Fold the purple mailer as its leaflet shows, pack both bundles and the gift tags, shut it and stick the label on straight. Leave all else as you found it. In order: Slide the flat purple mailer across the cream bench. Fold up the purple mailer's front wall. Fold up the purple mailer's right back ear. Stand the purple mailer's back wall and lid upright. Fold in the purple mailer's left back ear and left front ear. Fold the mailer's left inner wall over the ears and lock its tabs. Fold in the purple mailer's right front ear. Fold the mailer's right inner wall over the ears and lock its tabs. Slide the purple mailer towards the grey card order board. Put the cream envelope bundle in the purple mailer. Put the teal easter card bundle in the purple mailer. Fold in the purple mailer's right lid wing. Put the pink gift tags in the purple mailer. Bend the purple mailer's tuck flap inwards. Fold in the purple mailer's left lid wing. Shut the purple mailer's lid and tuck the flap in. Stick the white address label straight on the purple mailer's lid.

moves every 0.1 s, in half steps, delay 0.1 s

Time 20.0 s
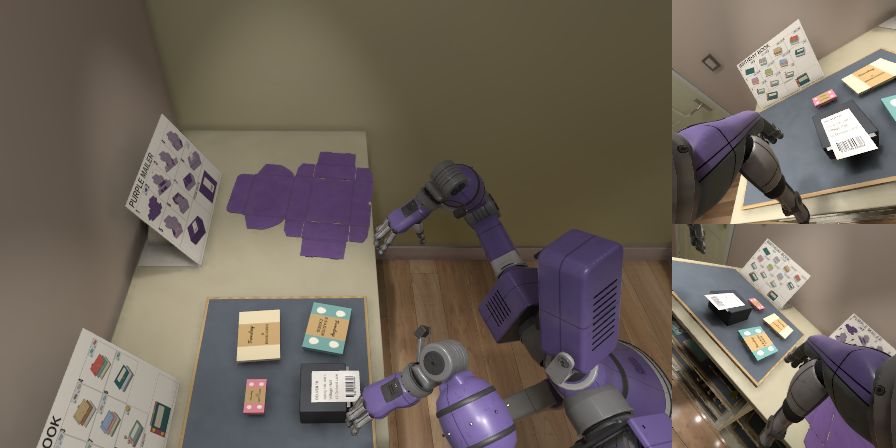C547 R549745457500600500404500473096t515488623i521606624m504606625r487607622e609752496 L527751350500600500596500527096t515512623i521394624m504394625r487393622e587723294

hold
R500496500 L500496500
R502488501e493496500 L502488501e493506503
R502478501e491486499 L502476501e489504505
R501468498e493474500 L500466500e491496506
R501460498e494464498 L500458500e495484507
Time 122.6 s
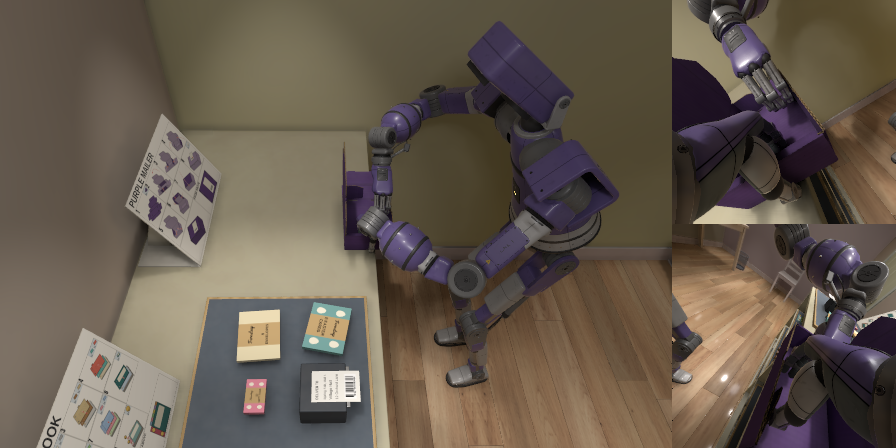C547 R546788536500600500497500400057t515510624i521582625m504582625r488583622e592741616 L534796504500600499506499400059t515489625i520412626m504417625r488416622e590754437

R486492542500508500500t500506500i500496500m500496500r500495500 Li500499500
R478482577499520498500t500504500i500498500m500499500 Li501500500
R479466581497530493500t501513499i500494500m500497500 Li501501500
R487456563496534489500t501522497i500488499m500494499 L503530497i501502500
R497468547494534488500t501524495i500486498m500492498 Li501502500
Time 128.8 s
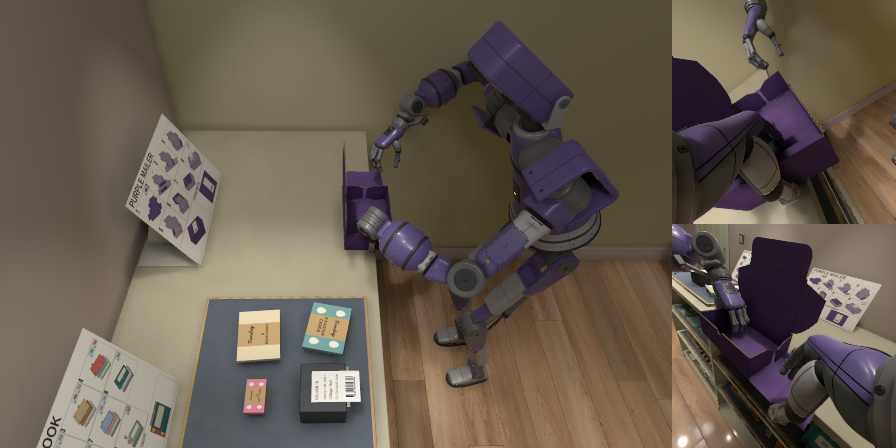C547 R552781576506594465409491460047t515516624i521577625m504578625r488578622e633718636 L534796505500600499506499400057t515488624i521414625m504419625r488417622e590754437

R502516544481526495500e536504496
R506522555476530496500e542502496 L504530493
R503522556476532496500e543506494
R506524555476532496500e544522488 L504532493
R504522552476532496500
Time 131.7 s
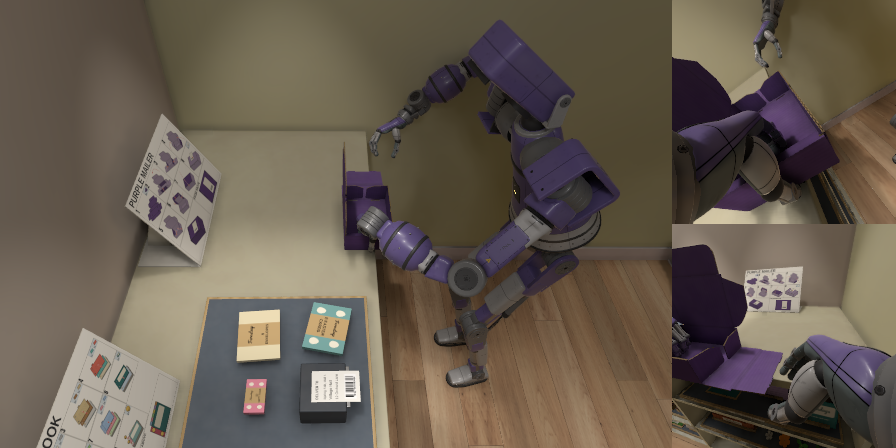C547 R551786602492581442401490500047t515516624i521577625m504578625r488578622e637707637 L533796505500600499506499400057t515489624i521414625m504420625r488423622e590754437

R478484499510488500500e472478504 Le503504505
R475484494508488500500e467480500
R474486488506488499500e465482500
R474488481506486499500e465486500 Le503504505
R473490473504486501500e461490499 Le503506505
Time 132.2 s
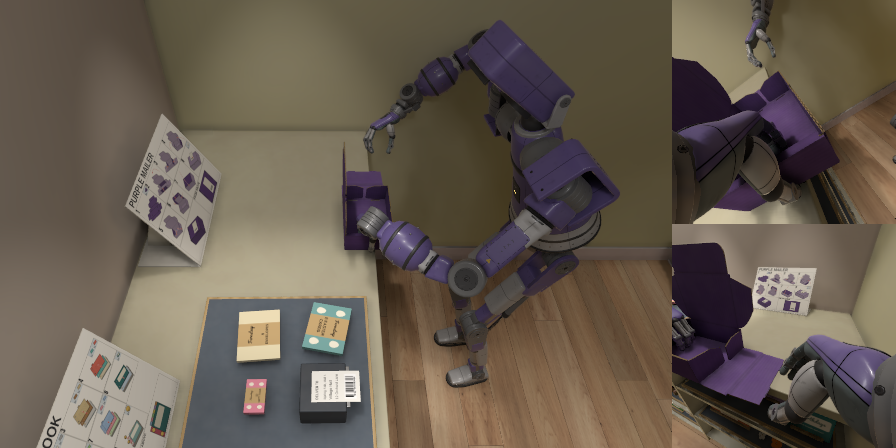C547 R545782600498585447401490488047t515516624i521577625m504578625r488578622e629702637 L533796505500600499506499400057t515489624i521414625m504420625r488423622e590754437

R473494467502484500500e459494499 Le501508504
R472496461500484500500e462502497
R474500455500486500500e462506497 Le503504505
R477502451498486500500e464512496
R481506448494486499500e468520495
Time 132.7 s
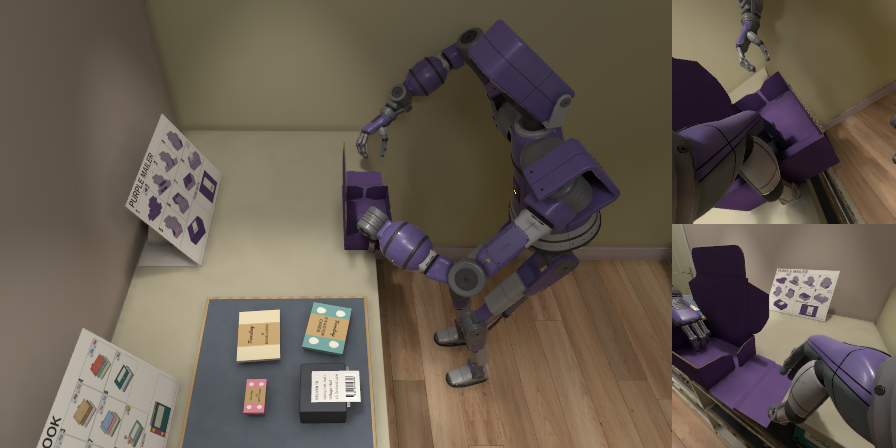C547 R540781590504585448404490475047t515516624i521577625m504578625r488578622e618703637 L533796505500600499506499400056t515489624i521414625m504420625r488423622e590754438

R480504446492488500500
R484508445490490500500
R488508448488492499500e473524492
R491510453488494499500e479526493
R496512458486496499500e497546493 Le498500500
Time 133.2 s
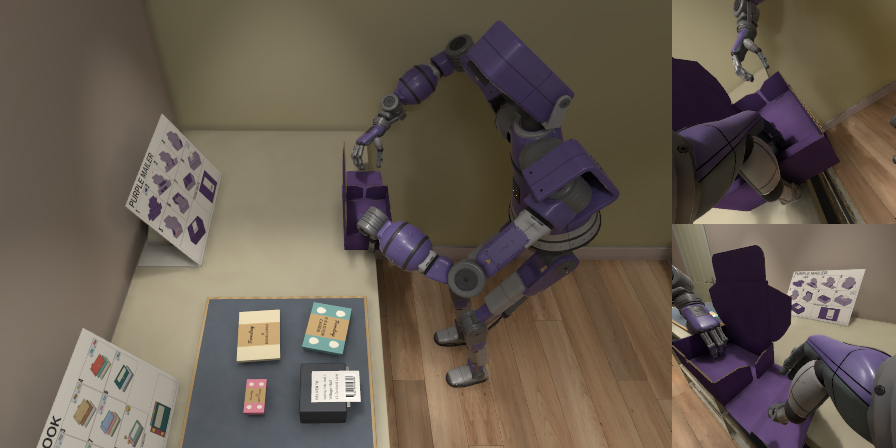C547 R536783575510580441407487467047t515516624i521577625m504578625r488578622e611709635 L534796505500600500506500400056t515489624i521414625m504420625r488423622e590755437

R496510464486500499500e508554494
R501516471482504496500e516558493
R503522478481506495500e522564493
R502518492482510498500e528554494
R503512503486510499500e530540497
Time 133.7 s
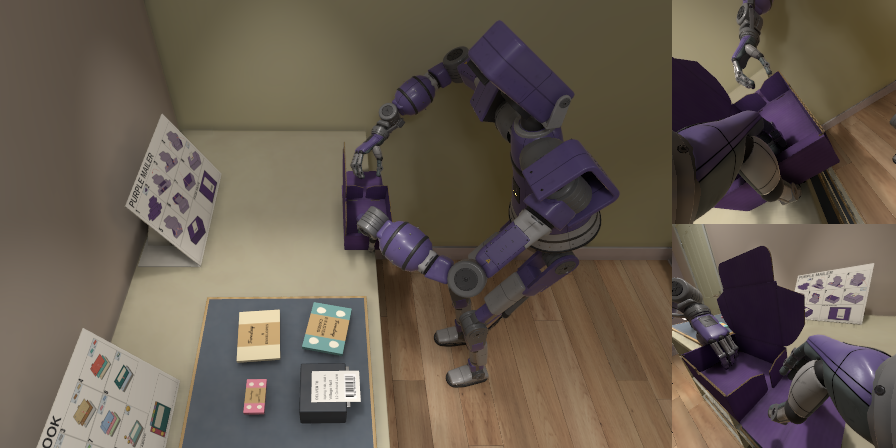C547 R537785568511572432406485469047t515516624i521577625m504578625r488578622e614721633 L533796505500600499506499400057t515489624i521414625m504420625r488423622e590754437

R504510511490512498500e531532497
R506512520493514496500e536532496
R505510530493514496500e540524497
R510512537493516496500e542520497
R511510542495516497500e541514499
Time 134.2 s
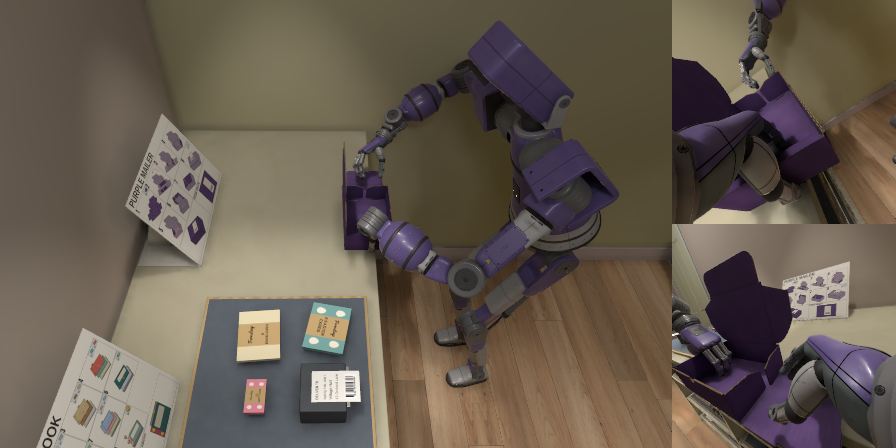C547 R539787574503566425402485484047t515516624i521577625m504578625r488578622e624728633 L533796505500600499506499400056t515489624i521414625m504420625r488423622e590754437

R514510546497516497500e544512498
R515508551500516498500e541504499
R517508551500514498500e541500499
R517508551501514496500e537500499
R517504551503514497500
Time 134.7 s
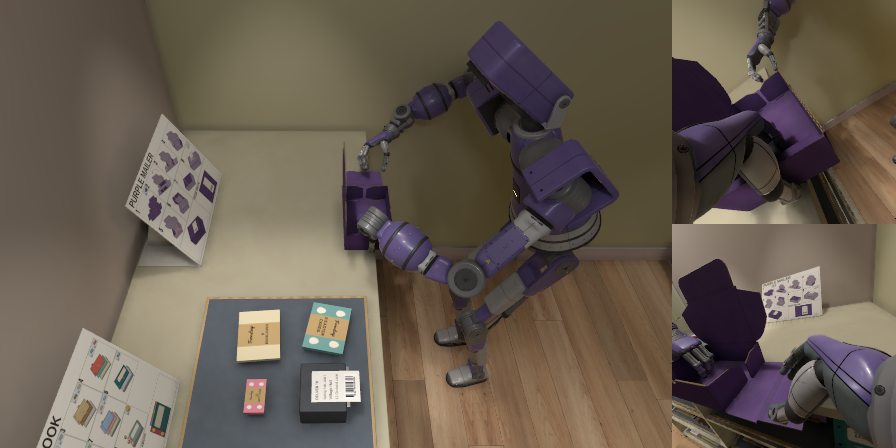C547 R543789587494565424401487498047t515516624i521577625m504578625r488578622e635730632 L534796505500600499506499400057t515489624i521414625m504420625r488423622e590754437

R517502549503512497500
R516504545502510499500
R514502538502510499500
R511500533502508499500
R510500527502506499500
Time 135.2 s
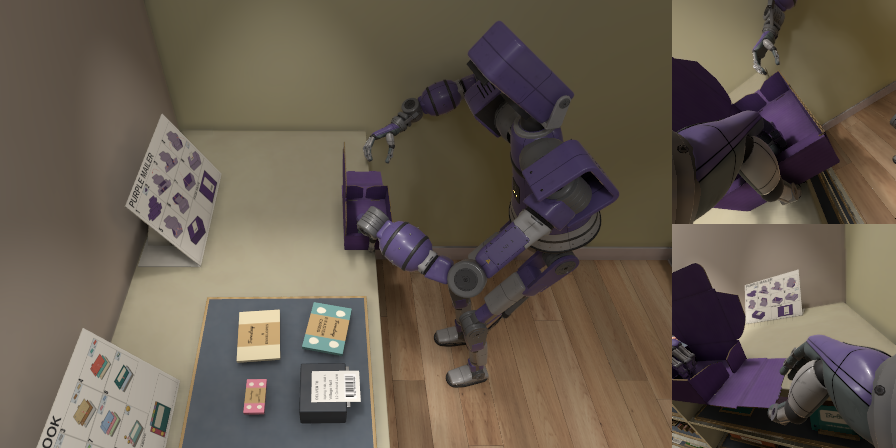C547 R547789599487567427401489507047t515516624i521577625m504578625r488578622e643728632 L534796505500600499506499400057t515489624i521414625m504420625r488423622e590754437

R507502522502506499500
R505502514502504499500
R500500508
hold
hold
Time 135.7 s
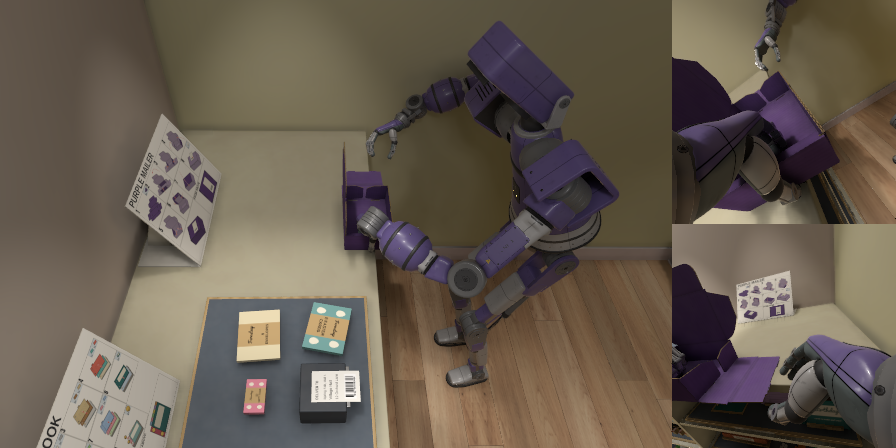C547 R549789603486568428401489510047t515516624i521577625m504578625r488578622e645728632 L533796505500600499506499400056t515489624i521414625m504420625r488423622e590754437

R503506497
R520534484502504499500e522524487
R538564470502506499500
R529568455500506500500
R508556448498504501500
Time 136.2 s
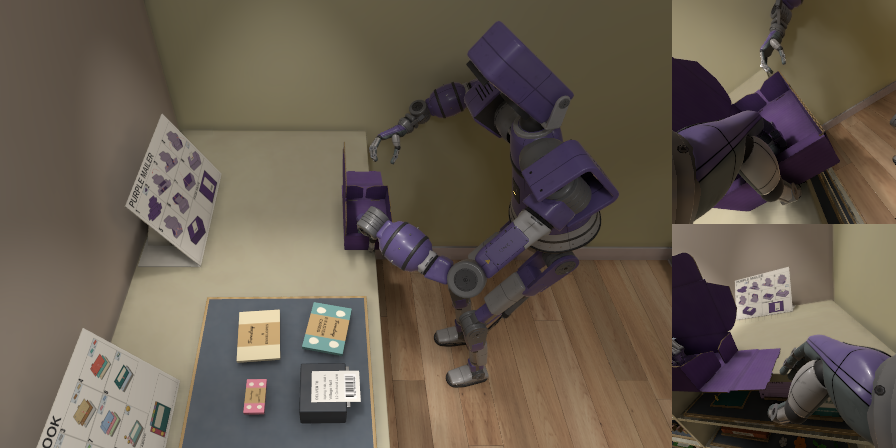C547 R555799597484569429401490513047t515516624i521577625m504578625r488578622e650735627 L534796505499600499506499400056t515489624i521414625m504420625r488423622e590755437

R494544445496504501500
R492534445496504499500
R490502446
R490468446
R492450449500500500500
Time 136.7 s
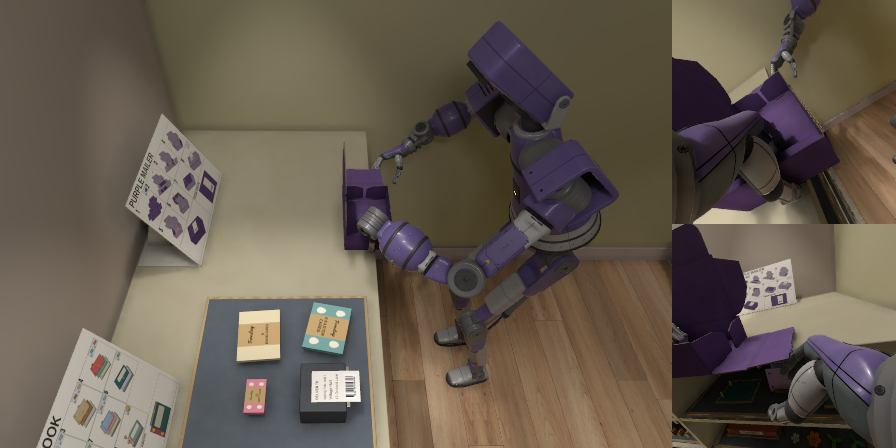C547 R553803583482567428402490516047t515516624i521577625m504578625r488578622e648738626 L533796505500600499506499400056t515489624i521414625m504420625r488423622e590754437

R490444446i501501500
R488448446
R487450441502500499500
R488460438509500496500e406418533
R489466434515500495500e379408525
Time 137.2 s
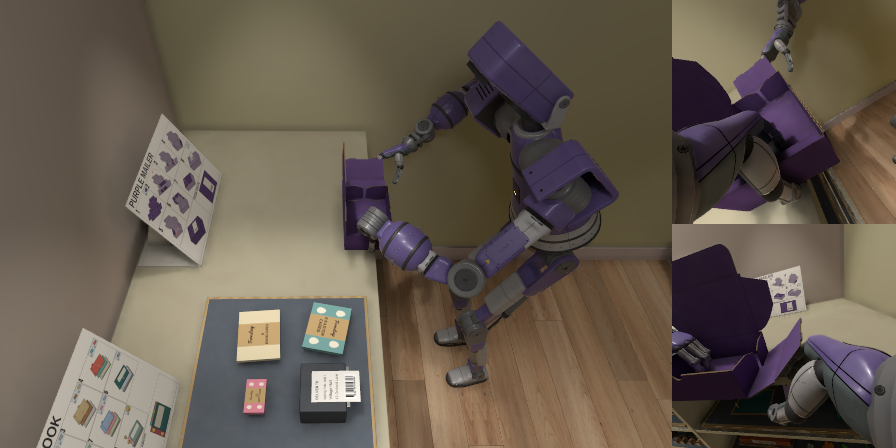C547 R551790570481568429402490516047t515516624i521578625m504578625r488578622e634721635 L534796505500600499506499400056t515489624i521414625m504420625r488423622e590755437

R491480453514490501500e422448510
R490492479508480510500i500500501
R491500494500474516500i500501501
R490504498497472520500
R490506500498472518500
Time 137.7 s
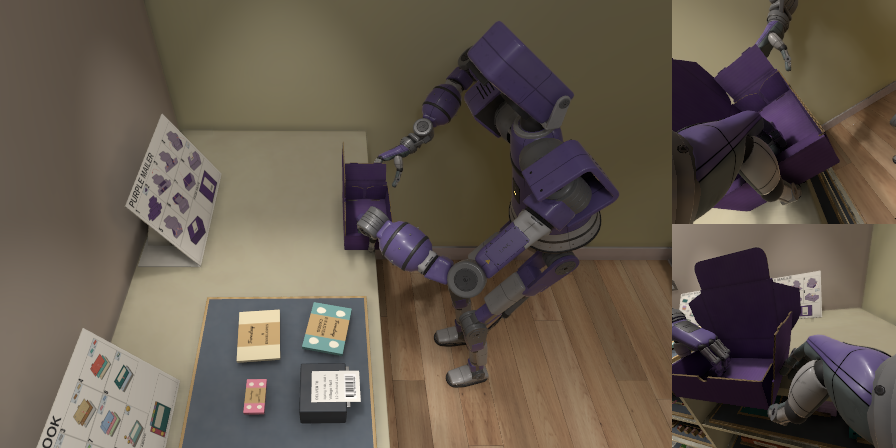C547 R549787562486572432402482502047t515516624i521577626m504578625r488578622e631723635 L534796505500600499506499400056t515489624i521414625m504420625r488423622e590754437

R492506500498472518500
R492504500496472518500i501502500
R492504500496472518500
R492504498498472518500
R490504498498472518500
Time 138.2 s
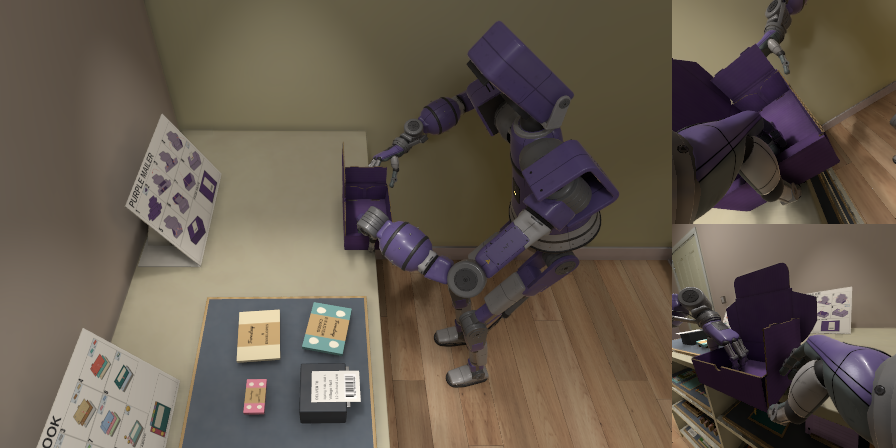C547 R547788562493568427410464476047t515516624i521578626m504578625r488578622e638743625 L533796505500600499506499400056t515489624i521414625m504420625r488423622e590754437

R490504498498472518500
R492504498496474518500i501501499
R497502497498484510500
R499502498i501502500
R500502498500498500500
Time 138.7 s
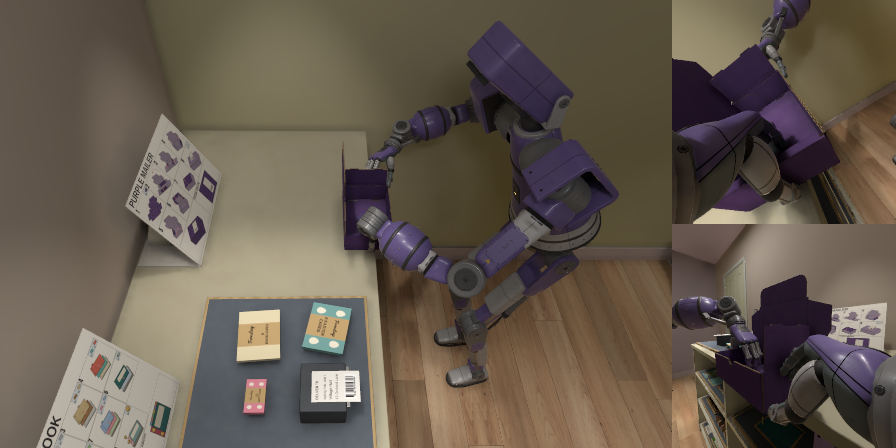C547 R546788562497566425420453462047t515516624i521577625m504578625r488578622e635751620 L533796505500600499506499400056t515489624i521414625m504420625r488423622e590754437

Ri501503501
hold
R497498497502498500500 L504534491
R488486497504486507500
R480472499507474516500
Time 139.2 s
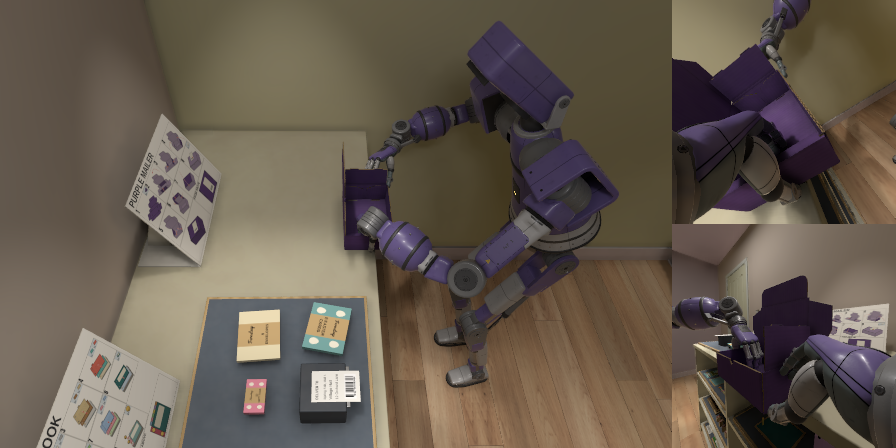C547 R546787562498566425423451458046t515516624i521576625m504578625r488578622e633751620 L534796505499600499506500400056t515489624i521414625m504420625r488423622e590754437

R474466498506468520500i501505500e443492505
R475466494505468522500i501506500
R474470488507468524500
R475480482507470524500i501507501
R474486478507470524500i501507501
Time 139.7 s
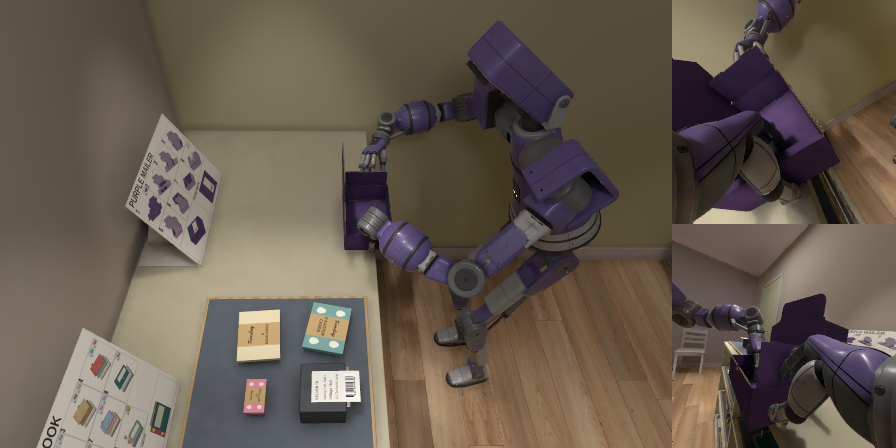C547 R540779561504570429447441439046t515516624i521576625m504578625r488578622e618751619 L534796505499600500506500400056t515489624i521414625m504420625r488423622e590754437

R477492474509472525500
R478496472510472527500i500507501
R480502473512472527500
R483506475515476522500
R485508476522478520500
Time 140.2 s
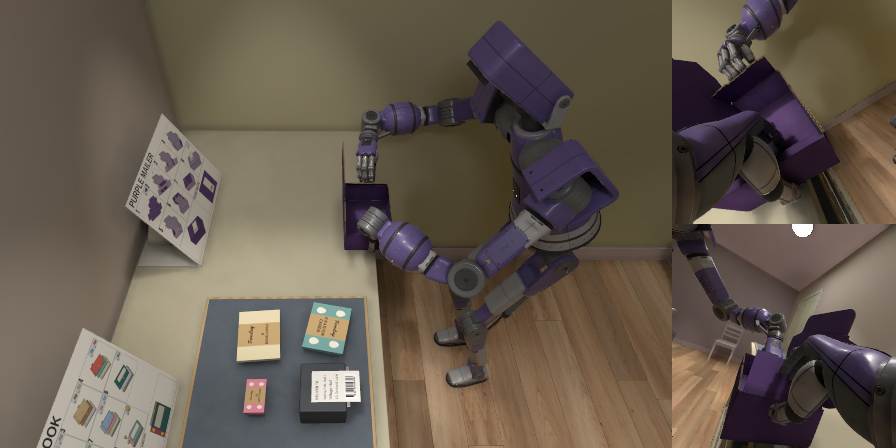C547 R535778555504577436480438424049t515516624i522581626m504578625r488578622e605753614 L534796505499600500506500400056t515489624i521414625m504420625r488423622e590754437

R489510479529482515500i500501500
R490510481534486512500i499497499m500502501
R492514482537490511500i499495500m500502502
R493518484537490509500i500496500m500503502
R494536490538494505500
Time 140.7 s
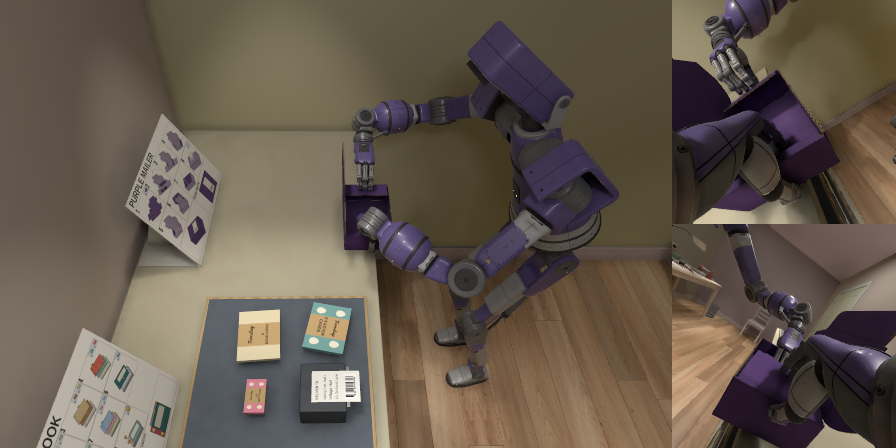C547 R533781550501593463500463407047t515515624i521579626m504577625r488578622e598748613 L534796505499600500506500400056t515489624i521414625m504420625r488423622e590754437

R496552501538498503500
R497554514531500501500
R498546524520500501500
R497530520511500498500 Lm500498501r500494500
Ri499498499 Lm500500501r500498500
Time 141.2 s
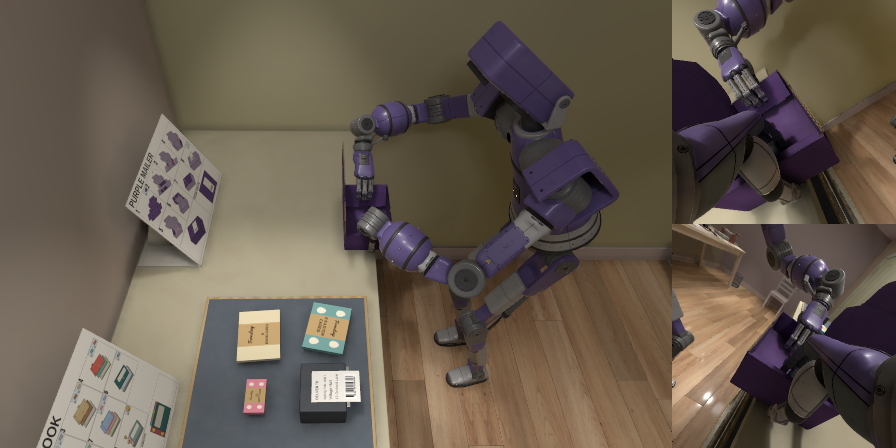C547 R533792554500599485501485401049t515515624i521579626m504580626r488578622e596748613 L534796505499600500506500400057t515489624i521414625m504420625r488423622e590754437

R498504501m500499499 Lr500501500
Rm500498499r499500500
R498504501502500500500t500503500i500499500m500499499
R492504500503500505500t500505500i500500501
R488504497504502507500
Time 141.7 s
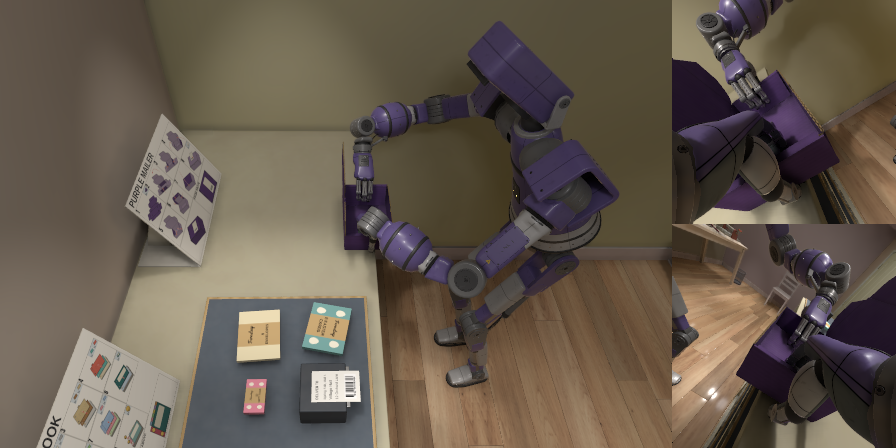C547 R532793554499599487502487401047t515518624i521580625m504580625r487579622e596748613 L534796505499600500506500400057t515489624i521414625m504420625r488423622e590754437

R487506495506502510500t500504500m500500501
R485506494508500510500t500504500m500500501 L504536493
R485506494506500510500t500504500i500499499m500499500
R485506494506500510500t500504500m500499499
R486508497506502508500t500504500
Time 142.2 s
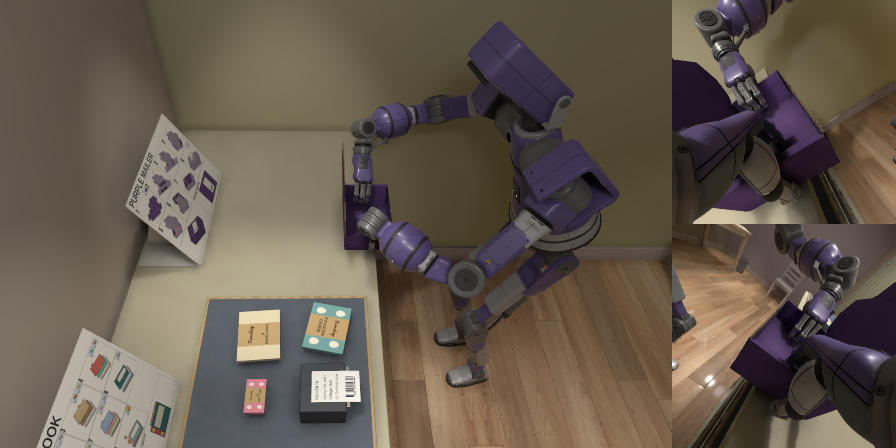C547 R529793553491599492502492400042t515523624i521580626m504580626r487579622e595748612 L533796505499600500506500400056t515489624i521414625m504420624r488423622e590754437

R486506497508502510500i500499500
R484506496508500510500t500503500i500499500
R486506497506500510500t500503500
R490506498t500503500i500499500
Rt500503500
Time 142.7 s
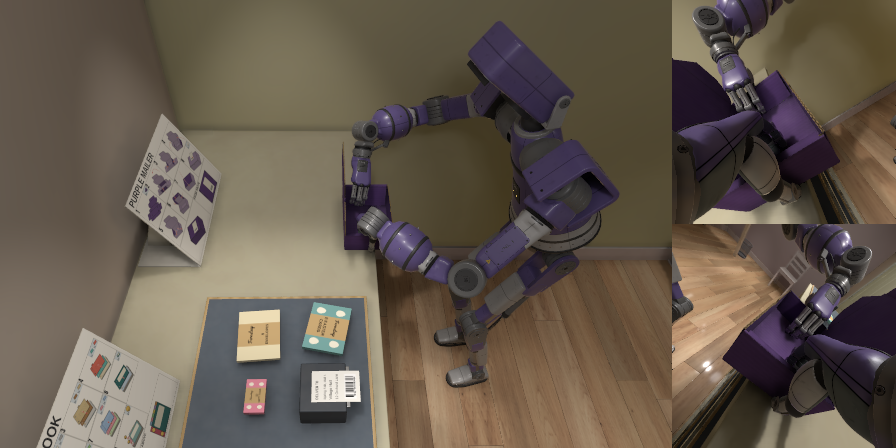C547 R526794552483598498502498400037t515528624i521581625m504580625r487579622e595748612 L533796505499600500506500400056t515489624i521414625m504420624r488423622e590754437

Rt500503500
Rt500503500
Rt500504498i500496500m500499500r501499500
Rt501515495i500490499m500495499r501498500
Rt502525490i499484498m500492499r501496500
Rt503526490i499484498m500492499r500496499
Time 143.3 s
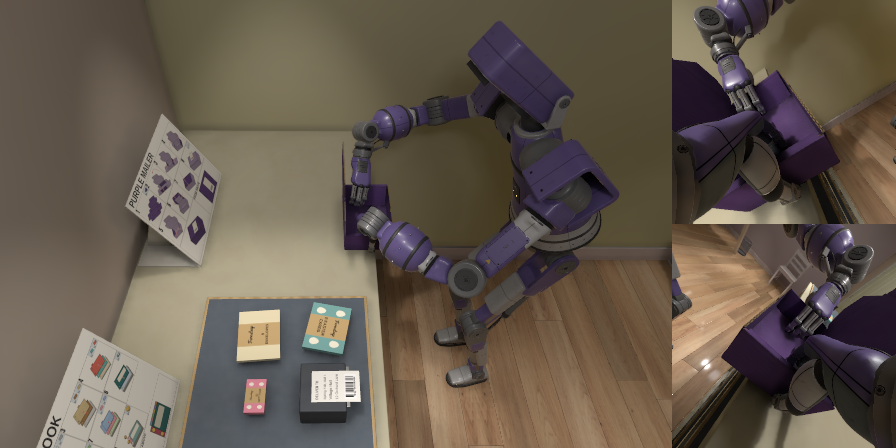C547 R526795553482598498501498400026t515534623i521575625m504576624r488577622e595748612 L533796505499600500506500400056t515489624i521415625m504421624r488423622e590754437

Rt503525490i499487498m500494499r500496499
Rt503524490i500487497m500495499r500496500
Rt503525490i500486497m500495499r500497500
R497500495r500497500
R498500501493498503500i500487497r500497500e506494508
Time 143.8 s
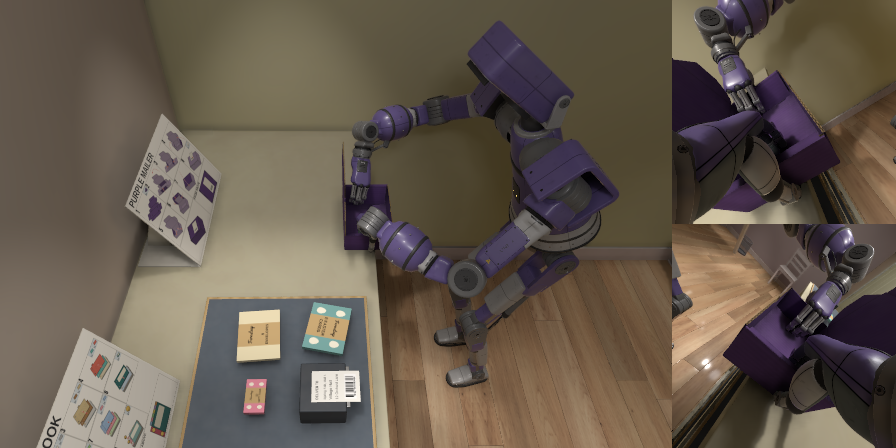C547 R526795553482598498501498400023t515535623i521573625m504573624r488572621e595748612 L533796505499600500506500400056t515489624i521415625m504421624r488423622e590754437

R498500508486496507500 L504538491
R497500512483496510500
R497500514483496510500t502523490i499484497m500493498r500496499
R496500516484496508500
R496500518484498508500
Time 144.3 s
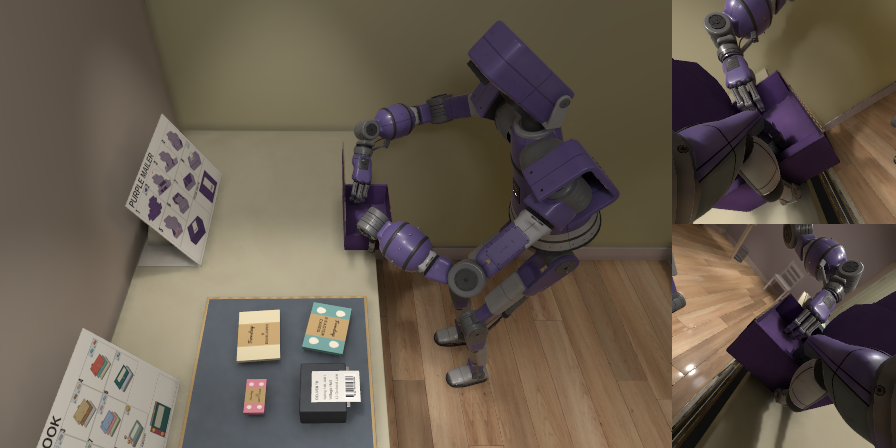C547 R526795555476596485505486401020t516540622i521575625m504574625r488573622e600749614 L533796505499600500506500400057t515489624i521414625m504420624r488423622e590754437

R496498516488498505500t501518492i499480495m500490497r500494498
Lm500497501r500494500
Rt501516493m501488496
hold
Lm500498501
